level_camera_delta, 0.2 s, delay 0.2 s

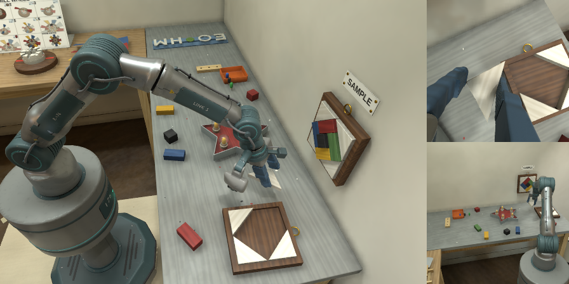R 171 715 519, 34 94 -7, -49 11 -87, 57. Base. Camera 822, 0 72 70, 100 0 0

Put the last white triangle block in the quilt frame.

R515535412490514504493 B500500500
